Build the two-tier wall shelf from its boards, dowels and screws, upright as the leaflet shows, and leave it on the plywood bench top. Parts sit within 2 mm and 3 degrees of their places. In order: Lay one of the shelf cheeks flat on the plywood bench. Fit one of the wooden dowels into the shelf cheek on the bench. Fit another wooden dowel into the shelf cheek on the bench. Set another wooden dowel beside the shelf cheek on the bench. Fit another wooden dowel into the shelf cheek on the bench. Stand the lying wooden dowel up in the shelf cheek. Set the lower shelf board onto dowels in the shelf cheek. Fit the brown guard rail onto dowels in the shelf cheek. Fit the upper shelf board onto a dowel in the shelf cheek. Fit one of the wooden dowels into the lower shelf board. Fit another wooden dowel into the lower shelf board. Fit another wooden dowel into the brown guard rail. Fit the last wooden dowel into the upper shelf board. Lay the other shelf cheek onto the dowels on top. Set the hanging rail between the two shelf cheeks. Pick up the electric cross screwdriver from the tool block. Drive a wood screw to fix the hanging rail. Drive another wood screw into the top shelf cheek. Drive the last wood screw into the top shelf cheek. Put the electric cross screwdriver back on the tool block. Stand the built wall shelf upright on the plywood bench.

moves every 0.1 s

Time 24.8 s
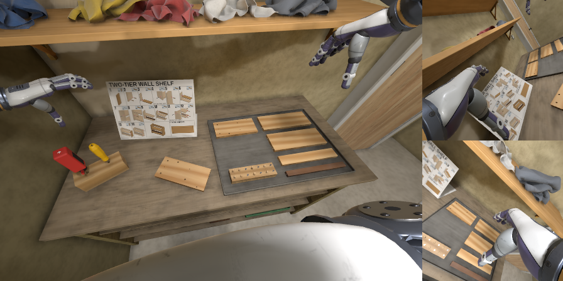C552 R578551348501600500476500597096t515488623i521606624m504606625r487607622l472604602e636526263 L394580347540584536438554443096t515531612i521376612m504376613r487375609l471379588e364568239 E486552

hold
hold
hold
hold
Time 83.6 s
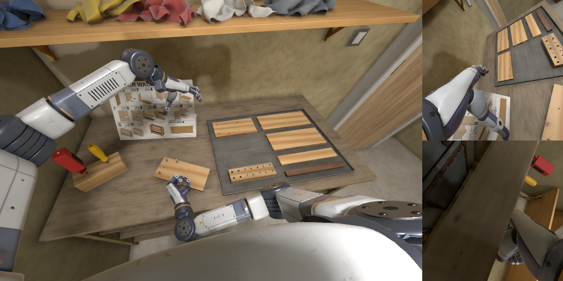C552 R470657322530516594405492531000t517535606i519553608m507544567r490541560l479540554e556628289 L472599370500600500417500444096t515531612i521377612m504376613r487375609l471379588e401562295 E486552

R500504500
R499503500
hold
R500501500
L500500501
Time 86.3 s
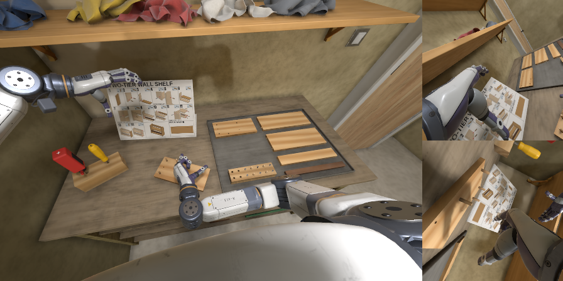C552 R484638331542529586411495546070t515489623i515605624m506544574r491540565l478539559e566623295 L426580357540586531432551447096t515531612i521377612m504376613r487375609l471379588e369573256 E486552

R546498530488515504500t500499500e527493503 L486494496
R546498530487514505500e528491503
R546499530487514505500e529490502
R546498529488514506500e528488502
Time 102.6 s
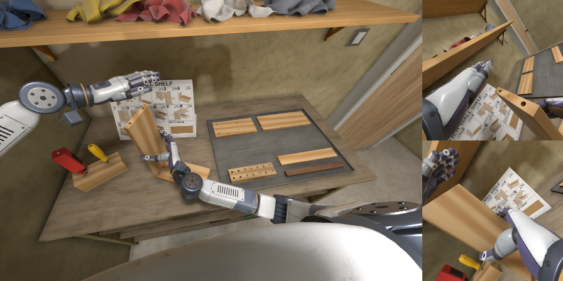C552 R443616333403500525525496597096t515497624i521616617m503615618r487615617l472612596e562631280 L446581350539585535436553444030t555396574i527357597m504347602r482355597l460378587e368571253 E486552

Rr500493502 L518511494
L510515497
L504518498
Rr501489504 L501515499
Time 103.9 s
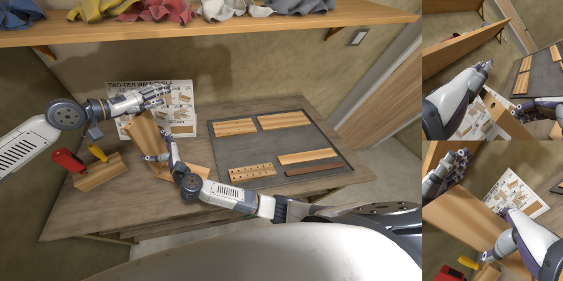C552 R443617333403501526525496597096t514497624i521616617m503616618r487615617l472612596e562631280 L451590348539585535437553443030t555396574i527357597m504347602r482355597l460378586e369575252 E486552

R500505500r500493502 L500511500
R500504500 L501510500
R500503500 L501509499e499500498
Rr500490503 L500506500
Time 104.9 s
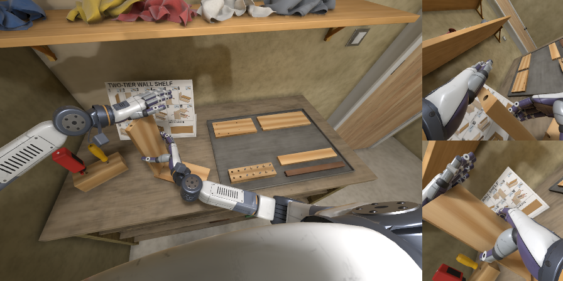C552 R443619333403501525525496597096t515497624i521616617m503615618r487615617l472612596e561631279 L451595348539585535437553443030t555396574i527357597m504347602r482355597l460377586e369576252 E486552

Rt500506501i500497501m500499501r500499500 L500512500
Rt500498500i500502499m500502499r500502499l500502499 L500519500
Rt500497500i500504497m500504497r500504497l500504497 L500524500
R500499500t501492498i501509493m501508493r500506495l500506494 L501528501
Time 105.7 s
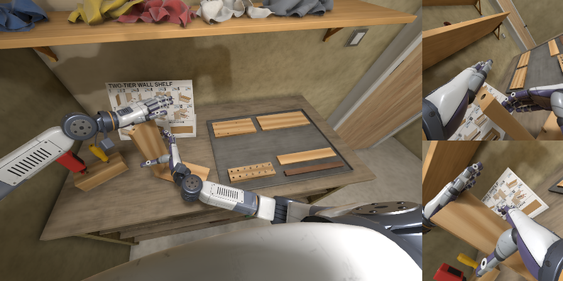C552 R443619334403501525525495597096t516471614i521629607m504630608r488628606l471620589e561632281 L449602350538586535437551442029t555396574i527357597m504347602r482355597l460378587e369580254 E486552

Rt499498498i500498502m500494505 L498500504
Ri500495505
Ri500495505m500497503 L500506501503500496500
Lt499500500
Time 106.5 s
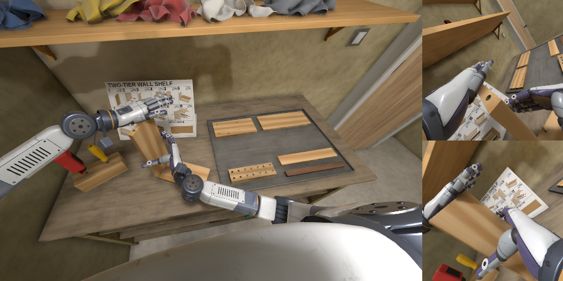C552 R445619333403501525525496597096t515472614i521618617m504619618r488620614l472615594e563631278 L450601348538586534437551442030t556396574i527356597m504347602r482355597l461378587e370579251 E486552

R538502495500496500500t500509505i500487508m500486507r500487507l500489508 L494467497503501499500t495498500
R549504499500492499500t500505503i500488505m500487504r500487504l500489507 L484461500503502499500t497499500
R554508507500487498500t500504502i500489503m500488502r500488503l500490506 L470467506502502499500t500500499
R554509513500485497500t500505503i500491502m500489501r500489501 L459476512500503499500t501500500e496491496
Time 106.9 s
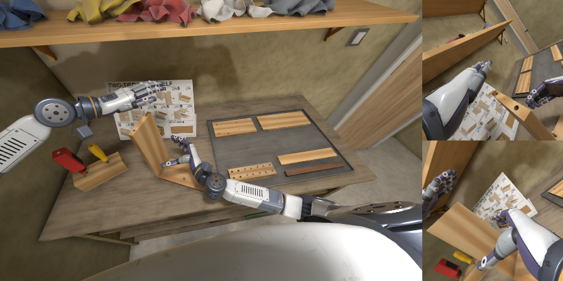C552 R463621333401503515515496599096t515482620i521602625m504602625r488603621l472601604e584626280 L443587349540584537437555445029t553395574i527356597m504347602r482355597l461378587e367575250 E486552

R553509514500486495500t500511504i500486500m500487500r500487500l501491504 L454483514499503499500t503501500
R552507510501487493500t500512503i500487500m500488500r500488500l500490504 L455484513500503500500
R553507508502489492500t500512502i500489500m500488500r500488500l500489503 L463487509500503500500
R554506507502490491500t500513500i500487500m500488500r500488500l500488501 L474489506
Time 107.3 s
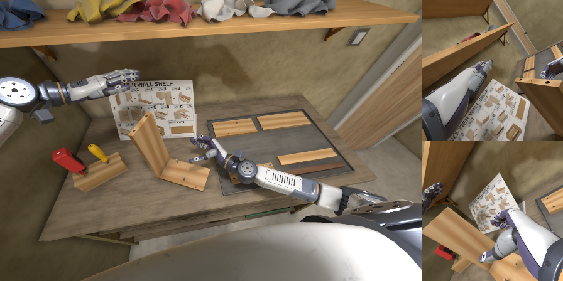C552 R485624336401512497496494600076t515495624i521586625m504587625r488587622l472588609e607612279 L426580354542584535435555448030t556396574i527356597m504347602r482355597l461378587e368574250 E486552

R555506506503491490500t500513500i500488500m500488500r500488500l500489500 L486494504500501500500
R555506505503492489500t500512500i500495500m500495500r500495500l500497499
R554507503503494488500t500513500i500497500m500496500r500496500l500497500e518489470
R554505504504494487500t500512500e524478483
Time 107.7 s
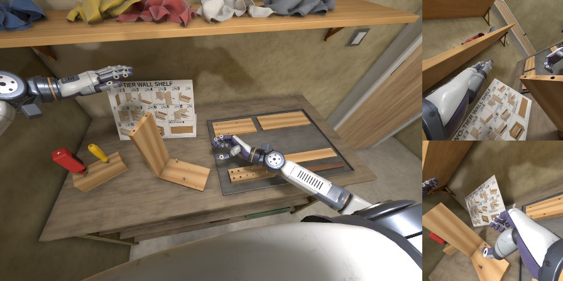C552 R508628338405528486484492598050t515511624i521576625m504577625r488577622l473579609e616609264 L422579355543583535434555449030t556396574i527356597m504347602r482355597l461378587e368574252 E486552

R553505503504495487500t501513499i500491499m500495499e524474487
R553505503504496487500t500503500i500499500m500499500r500499500e523472488
R553504501504497486500t501516497i500492498m500495499
R553504500504497485500t500498501i500504501m500501501
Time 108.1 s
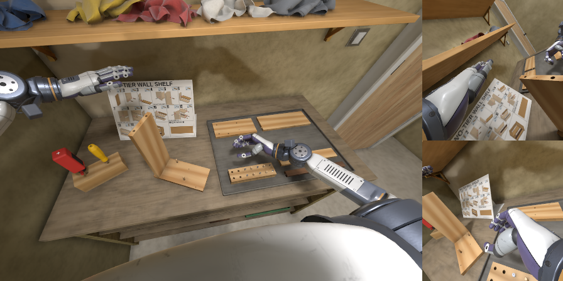C552 R531630339413546483476491597034t515523624i521571625m504573625r488575622l473577609e625597258 L422579355543584534434555448030t556396574i527356597m504347602r482355597l461378587e368574251 E486552

R553505499504497484500
R552505499504498484500i500505501
R552506498504499484500
R553506498504500483500
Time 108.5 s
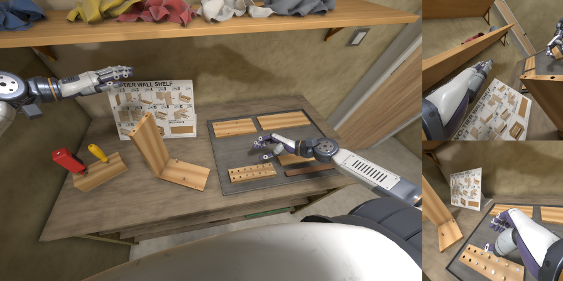C552 R553633339426566484471491595039t515519625i521574626m504574626r488575622l473577609e632585253 L422579355543584534434555448030t556396574i527356597m504347602r482355597l461378587e368574251 E486552

R553506497504500483500e509477484
R552506497504501482500e506482483
R552507497504501482500e500497478
R553508497504502481500e493513474
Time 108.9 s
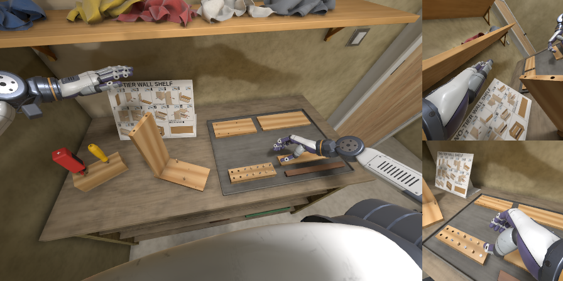C552 R576636338445583489470492595040t515519625i521574626m504574626r488575622l473577609e635578245 L422579355543584534434555448030t556396574i527356597m504347602r482355597l461378587e368574251 E486552

R552509496503503481500e490520474
R552509495503504481500e489519477
R551510495503504481500e490516480
R549511496502505481500e489517484
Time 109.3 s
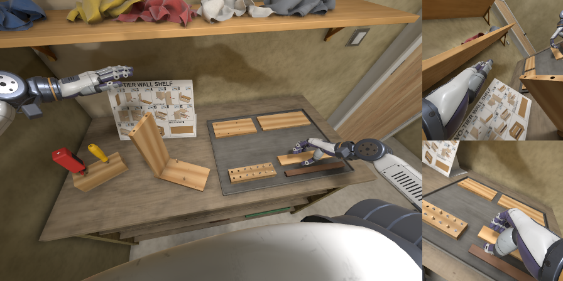C552 R598640336469595495473496596040t515519625i521574626m504574626r488575622l473577609e630586235 L422579355543584534434555448030t556396574i527356597m504347602r482355597l461378587e368574251 E486552

R547512496502506481500e491512487
R546513495502506482500e496502489
R540517495502505484500e498499491
R532521496501504487500
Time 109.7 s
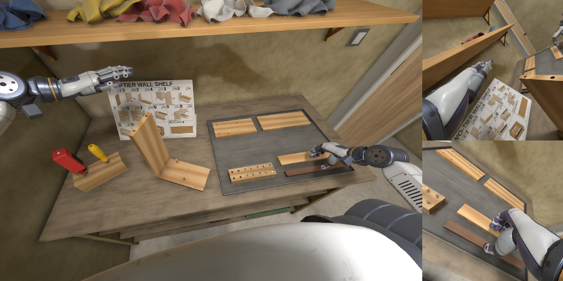C552 R618646334493600500480499598040t515519625i521574626m504574626r488575622l473577609e628588230 L422579355543584534434555448030t556396574i527356597m504347602r482355597l461378587e368574251 E486552

R518525499501502492500
R507526500500501496500
R501517500
hold
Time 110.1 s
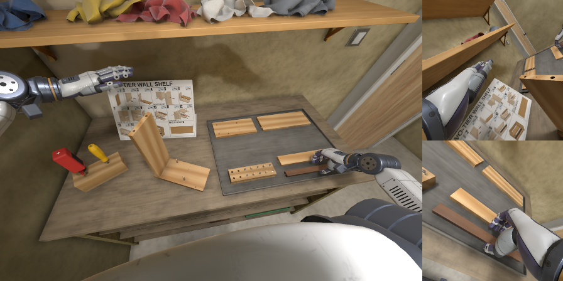C552 R623655334500600500482500598040t515519625i521574626m504574626r488575622l473577609e627590230 L422579355543584534434555448030t556396574i527356597m504347602r482355597l461378587e368574251 E486552

hold
hold
R499506501
R499511501
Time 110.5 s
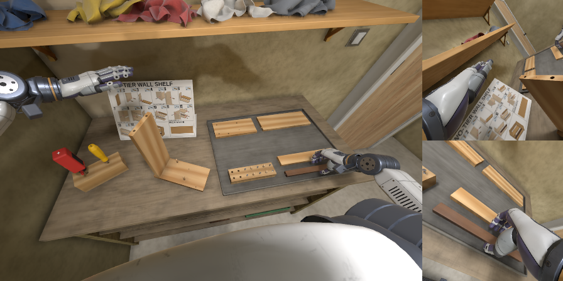C552 R623656334500600500482500598040t515519625i521574626m504574626r488575622l473577609e627591231 L422579355543584534434555448030t556396574i527356597m504347602r482355597l461378587e368574251 E486552

R499513501500500501500
R499511501
R499510501
R499509500
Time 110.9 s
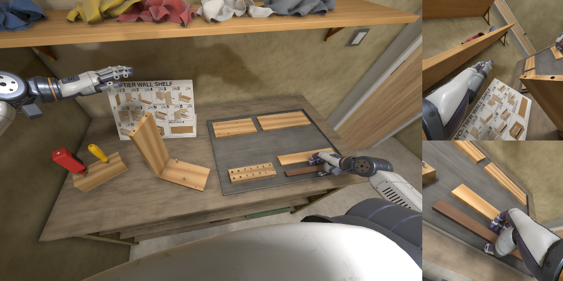C552 R623661334499600500482500598040t515519625i521574626m504574626r488575622l473577609e626593232 L422579355543584534434555448030t556396574i527356597m504347602r482355597l461378587e368574251 E486552

R500506500
hold
Rm500502500
hold
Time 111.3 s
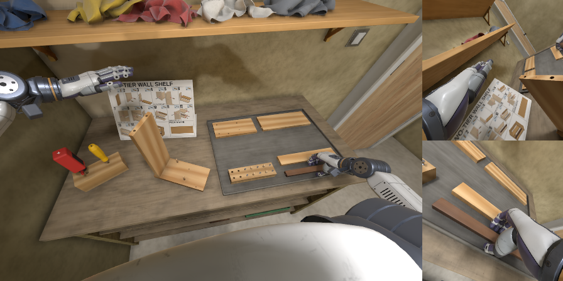C552 R623662335500600501482499598039t515519625i521574626m504573625r488575622l473577609e626593232 L422579355543584534434555448030t556396574i527356597m504347602r482355597l461378587e368574252 E486552

Rm499503500
Rt499501499
Rt500507499i500495500m500496500r500495500l500496500
R500502500t500506500
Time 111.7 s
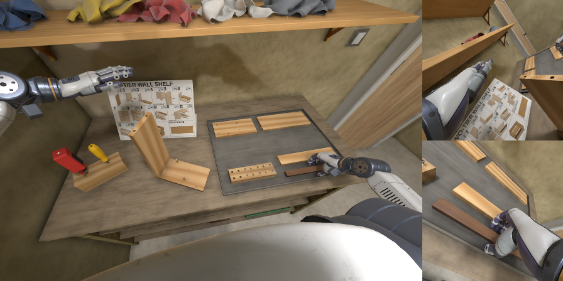C552 R623662335500600500482500598039t515520624i521573626m504574625r488574622l473576609e626593232 L422579355543584534434555448030t556396574i527356597m504347602r482355597l461378587e368574252 E486552

Ri500494500r500495500l500496500
Rt500504500i500494500m500495500r500495500l500496500
Rt500505500i500494500r500495500l500496500
Rt500505500i500494500m500495500r500495500l500495500
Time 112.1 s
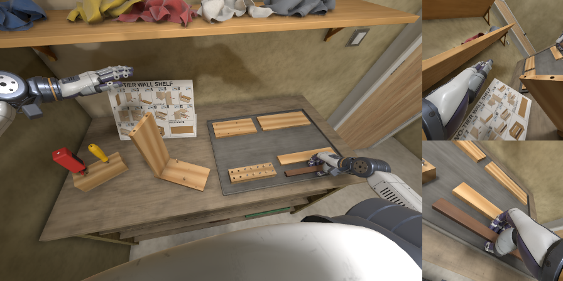C552 R623662335500600500482500598028t515524625i521566626m504567625r488567622l473571609e626593232 L422579355543584534434555448030t556396574i527356597m504347602r482355597l461378587e368574252 E486552

Rt500506500i500494500m500495500r500495500l500495500
Rt500507499i500499499m500495500r500495500l500495500
Rt500502499i500500499m500495500r500495500l500495500
Rt501514497i499492498m500498499r500498499l500492500
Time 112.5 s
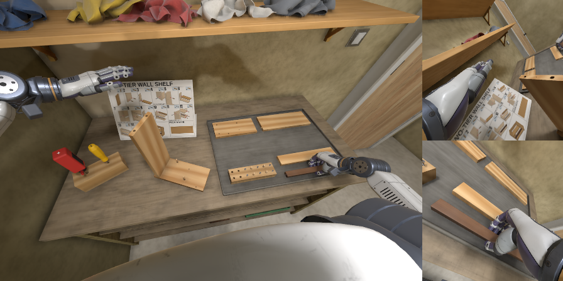C552 R623662335500600500482500598023t515524625i521563625m504562626r488562622l473565609e626593232 L422579355543584534434555448030t556396574i527356597m504347602r482355597l461378587e368574252 E486552

Rt504537485i499480493m500492496r500495498
Rt508555469i498470487m501487493r501492497
R500496500t509558462i498467483m501484492
R500485500
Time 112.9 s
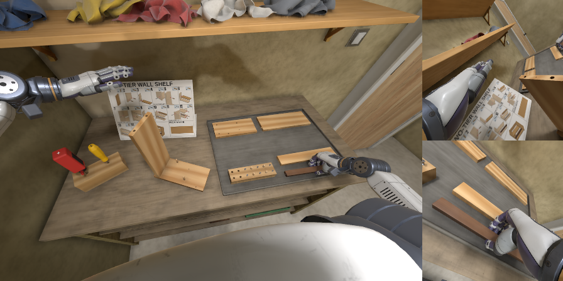C552 R622661334499600500482500598019t517528624i522562626m504562625r488561622l473558609e626593232 L422579355543584534434555448030t556396574i527356597m504347602r482355597l461378587e368574251 E486552

R495471501499499501500t507556463i497465481m500483492r501491497
R486460503498497502500
R473462505495494505500i498464480
R459472508492491507500e513483524
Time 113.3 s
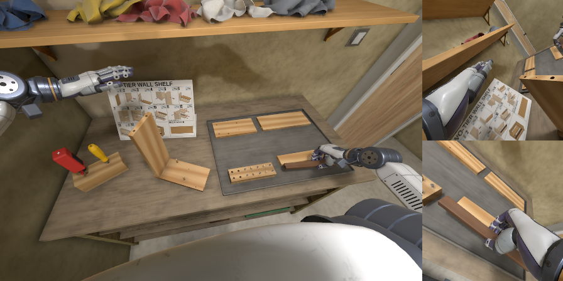C552 R617648335496600497478502597018t518528624i521563626m503561625r488560621l473558609e629588233 L422579355543584534434555448030t556396574i527356597m504347602r482355597l461378587e368574252 E486552

R451483510489489509500
R447487511488488510500
R447488511489489510500
R447488509489489510500
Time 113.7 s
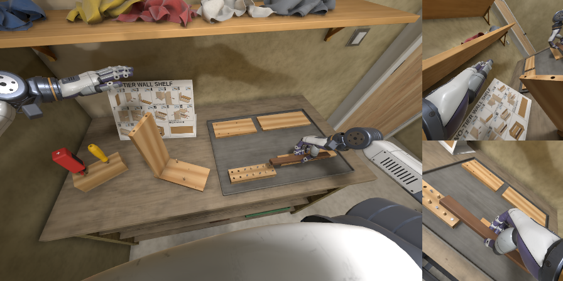C552 R595641338485597480461513591018t518529624i520563626m503561625r488559621l473558609e634582248 L422579355543584534434555448030t556396574i527356597m504347602r482355597l461378587e368574251 E486552

R450489508490490510500t504555464i499463480e506477545
R456490507491491509500
R461491506492492509500
R465491505492493508500e494499531
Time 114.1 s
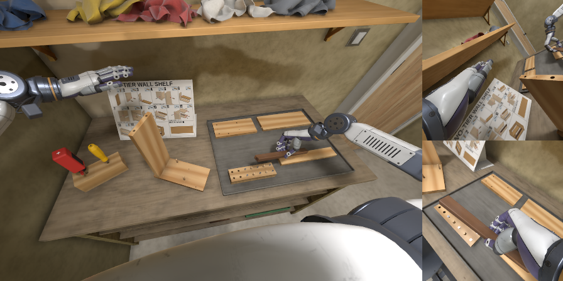C552 R576637340478591464447520583018t518528624i520563626m503561625r488559621l473558609e635572266 L422579355543584534434555448030t556396574i527356597m504347602r482355597l461378587e368573251 E486552

R466492505492494508500e489519523
R465492505493494508500
R460491505492493509500
R453489505491492510500
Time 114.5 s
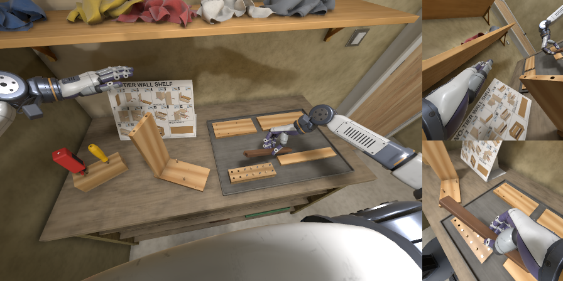C552 R561633342472583452438522575018t518528624i520563626m503561625r488559621l473558609e629583276 L422579355543584534434555448030t556396574i527356597m504347602r482355597l461378587e368574251 E486552

R447488505489491511500t503555464
R446488505489490511500
R446488504489491512500
R445487503489492512500
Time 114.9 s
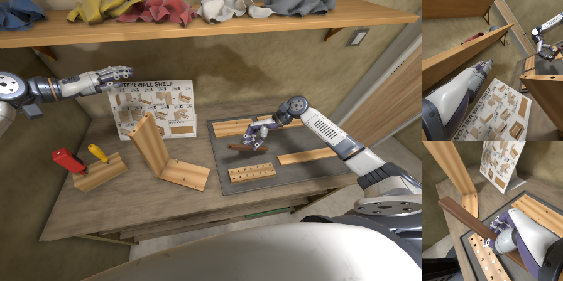C552 R539628343467569435425522562018t517528624i520563626m502561625r488560621l473558609e614597289 L422579355543584534434555448030t556396574i527356597m504347602r482355597l461378587e368574251 E486552

R447488503489492512500
R446488503489492512500
R446488502488493512500
R446488502488493512500t503555465
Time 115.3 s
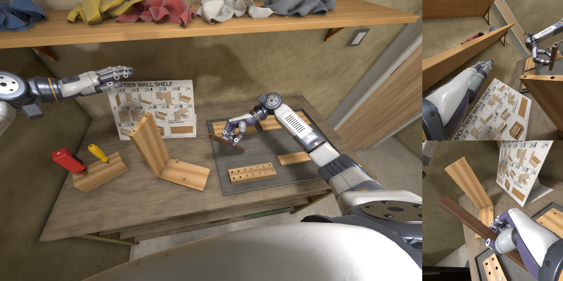C552 R516622343465551422415518550018t517528624i520563626m502561625r488560621l473558609e596605301 L422579355543584534434555448030t556396574i527356597m504347602r482355597l461378587e368574251 E486552

R446488501489493512500
R446488501490494512500
R445488501489495512500
R445488501489495512500
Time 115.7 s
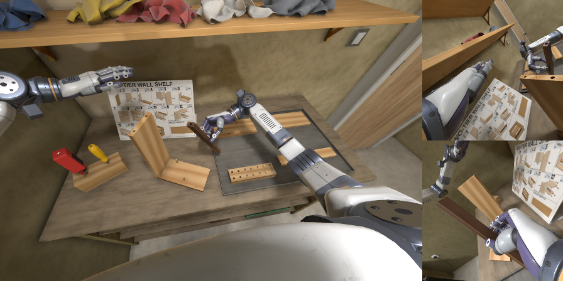C552 R493616344466531411408509539019t516528624i520562626m502561625r488560622l473558609e575610309 L422579355543584534434555448030t556396574i527356597m504347602r482355597l461378587e368574251 E486552

R446488500489495512500
R446488500489495511500
R449490501490496510500
R454492501491496510500
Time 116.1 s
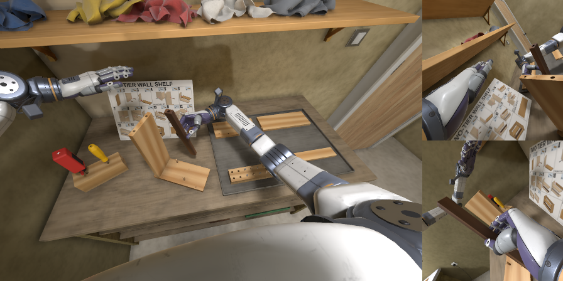C552 R474611343469514406405501532019t516528624i520562626m502561625r488560622l473558609e553609313 L422579355543584534434555448030t556396574i527356597m504347602r482355597l461378587e368574251 E486552

R463498500492497508500t503555465i499463479r500493497
R473504500494499506500
R485511501497500503500
R494516501
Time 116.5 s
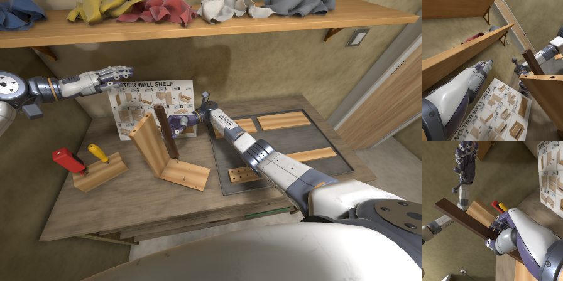C552 R460612343471500404404494529019t514528624i520562626m502562625r487562622l473558609e539605315 L422579355543584534434555448030t556396574i527356597m504347602r482355597l461378587e368574251 E486552

R499513500
R500507499
hold
R500500500
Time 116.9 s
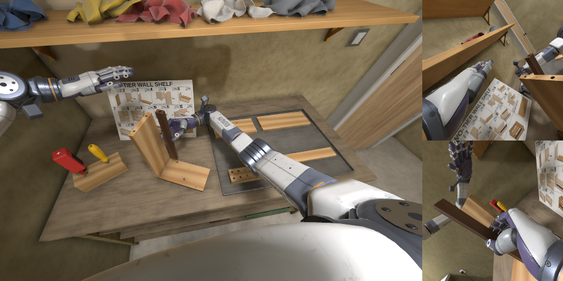C552 R459615343471500404404494529019t513528624i520562626m502562625r487562622l473558609e537605315 L422579355543584534434555448030t556396574i527356597m504347602r482355597l461378587e368574251 E486552

hold
L502501500
R500501502498501498500 L510501500500499501500
R500503503496502497500 L521501499500498501500
L534501498500497501500
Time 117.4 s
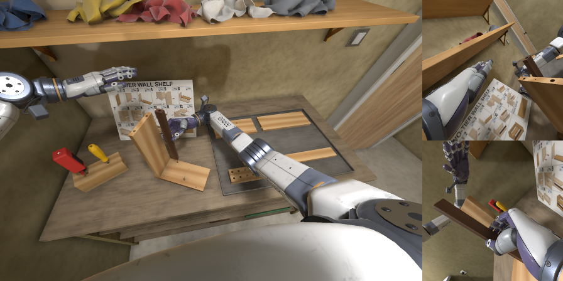C552 R459616344470499405405497530019t513528624i520562626m502562625r487562622l473558609e538605315 L426579355542584535435554447030t556396574i527356597m504347602r482355597l461378587e368574252 E486552

L543503498500497501500
Rt505554466m503482491 L547503498501497501500e503496511
L546502498e504495513
L546502498500499500500
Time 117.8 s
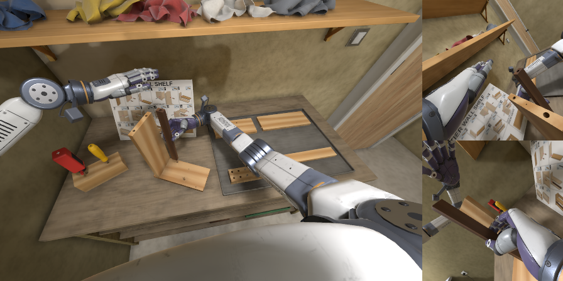C552 R459616344470498405405497530019t513528624i521561626m506562625r487563622l473558609e538605315 L444580354539584537436554445030t556396574i527356597m504347602r482355597l461378587e369572256 E486552

Rm499483492 L545502498500499499500
L542502498
Rt509555466 L536503498500499499500
L527507499500499499500
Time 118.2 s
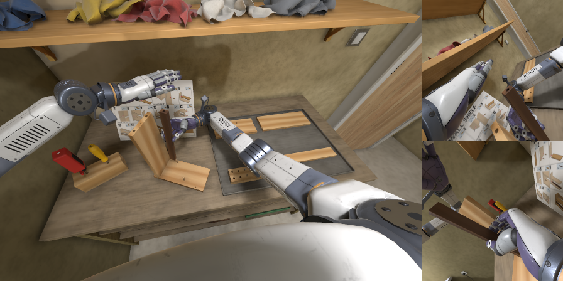C552 R459616344470498405405497530019t510528624i521561625m504563625r487564622l473558609e538605315 L462582353539584537437554444030t556396574i527356597m504347602r482355597l461378587e373572264 E486552

L517512500
L508517500500500499500
L503517500
Rt511555466 L500512500
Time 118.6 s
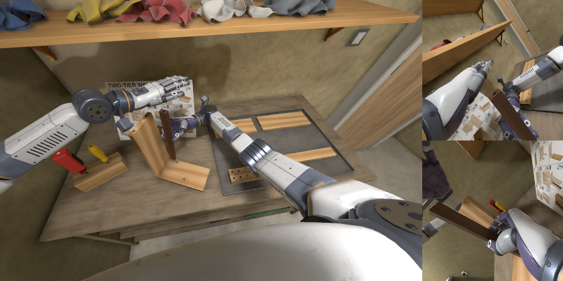C552 R459616344470498405405497530019t510528624i521561625m504563625r487564622l473558609e538605315 L467588353540584537438555444030t556396574i527356597m504347602r482355597l461378587e375576265 E486552

hold
hold
hold
R500498500499500499500
